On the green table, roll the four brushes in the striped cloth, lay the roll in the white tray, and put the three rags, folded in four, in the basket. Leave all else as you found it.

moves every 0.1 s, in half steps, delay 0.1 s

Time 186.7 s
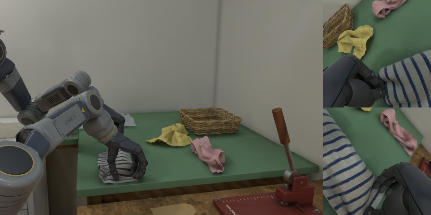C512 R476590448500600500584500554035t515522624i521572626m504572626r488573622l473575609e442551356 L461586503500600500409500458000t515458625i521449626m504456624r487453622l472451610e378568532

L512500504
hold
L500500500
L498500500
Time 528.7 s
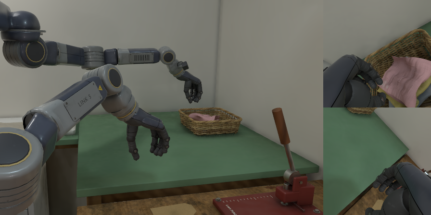C512 R491570439503600509579492561040t515519624i521574625m504574626r487575622l472577610e449542344 L534562584507600504411508455017t515468624i521436625m504435625r487436622l473435610e430517557

hold
L498498498t500501500
hold
hold
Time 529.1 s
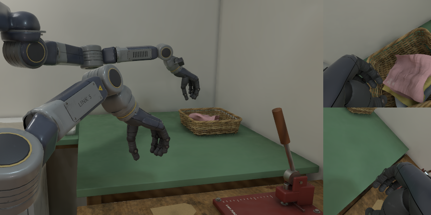C512 R491570439503600509579492561040t515519624i521574625m504574626r487575622l472577610e449542344 L532559586507600503409507458021t515471625i521435626m504434626r487434622l473432610e428516558

L508514482500492502500t500497500i500504500m500504500r500504500l500503500
L520530464500484504500t501491498i500504499m500503499r500507500l500506500
L526538454500482502500t500496500i500504500m500504500r500504500l500504500
L526536456498482502500t501495499i500503499m500502499r500506500l500506499
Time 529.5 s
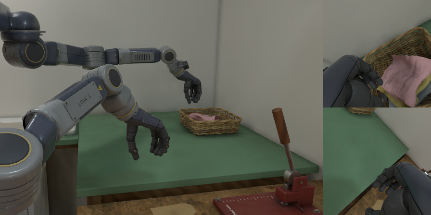C512 R491570439503600509579492561040t515519624i521574625m504574626r487575622l472577610e449542344 L535564582505600503413506452013t515466624i521438625m504438625r487439622l473436610e431516556

L524536458498482502500t501487495i500508497m500505498
L522536458500482502500t500497500i500504500m500505500r500506500l500506500
L518544464500488502500i500501501r500506500l500504500
L512548472t499504503i500499502m500503501r500506500l500505500e520514478
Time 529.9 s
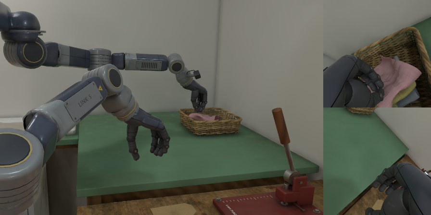C512 R491570439503600509579492561040t515519624i521574625m504574626r487575622l472577610e449542344 L542574572503600502420504440003t515461623i521443625m504443625r487445622l472443609e440520549

L504538484t500499501i500503500m500505500r500506499l500505500
L500524492t500496500i500505500m500505500r500506499l500505500
L498518498t500495500i500505500m500505500l500505500
L498514498t500495500i500505500m500505500
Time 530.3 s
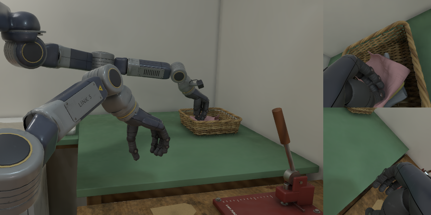C512 R491570439503600509579492561040t515519624i521574625m504574626r487575622l472577610e449542344 L543581570503600502420503440000t515460624i521446625m504448625r487452621l472448609e441522548

L496508498t500495500i500505499m500505500
L498498498t500495500i500506499
L502470500502500498500t501490496i500507498m500503498
L512446500504500496500t503474488i499514494m501507496
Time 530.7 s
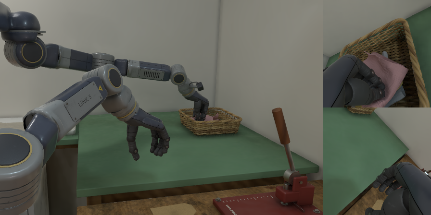C512 R491570439503600509579492561040t515519624i521574625m504574626r487575622l472577610e449542344 L543580570503600503420504440000t515458626i521448626m504452626r487453621l472451609e441522548

L540456500508500488500t505459479i497523489m502512494
L564486500512500482500t506459478i496524488m502512494
L550516500510500486500
L522532500506500492500t507468481m503510494
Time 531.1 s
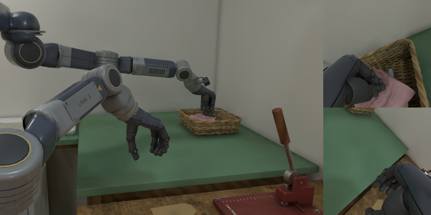C512 R491570439503600509579492561040t515519624i521574625m504574626r487575622l472577610e449542344 L553575571512599509421514441000t513447622i522449626m502454625r487453621l472451609e446521543

L504534500t502510502i499500499m502496500r500496500l500496500
L498528500t507469481i496524488m503510494r500500501l501500500
L496516498l500501500
Lr500502500
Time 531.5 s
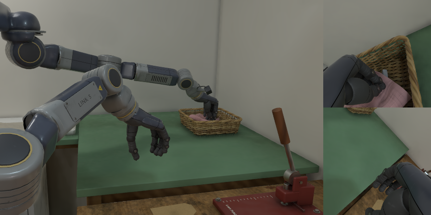C512 R491570439503600509579492561040t515519624i521574625m504574626r487575622l472577610e449542344 L554583572514599510421517441000t514447622i522449626m503453625r487452622l472449609e449524539

Ll500501500
hold
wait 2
L492460500e492476514
L486426504500502500500t506471482i496523488
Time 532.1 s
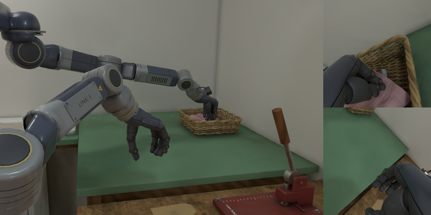C512 R491570439503600509579492561040t515519624i521574625m504574626r487575622l472577610e449542344 L555583572514599510421517441000t513446622i522449626m503454625r487453621l472451609e449525539

L464424520500508502500t505481490i497516493m502506496r500497500l500497500
L442444532496514506500t503497498i498508497m501502498
L432452542494518508500t502516502i499494499m501489500r500486501l500491500
L432452542494520508500t501515503i499497500m500496500r500498500l499495500
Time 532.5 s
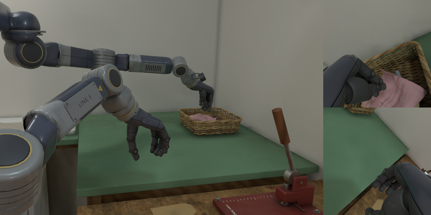C512 R491570439503599509579492561040t515519624i521574625m504574626r487575622l472577610e449542344 L546568577512599508417514446000t514447622i523448626m503453625r487451621l472448609e437518552

L434452540496520508500t500519502i500493500m500490501r500492500l500494500
L438454536496518508500t499527503i501487501m499484502r501492499l500489500e458484528
L460472522t499526503i501485501m499485502r500485500l500488500e478484516
Li499489500m501487501l500492500e496496502
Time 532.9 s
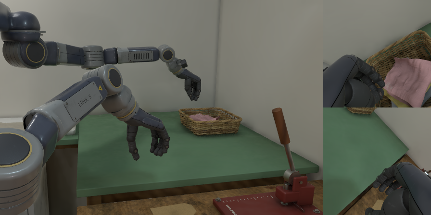C512 R491570439503600509579492561040t515519624i521574625m504574626r487575622l472577610e449542344 L533559584507600504410508457005t514462623i523441626m503443625r487442621l472440609e428516558

L498498498m501493500l500493500
Lt501501500
Li499500499
Rt500496500i500504500m500504500r500504500l500503500 L494494494500502500500t501502500i499498499m500497499r500497500l501496500
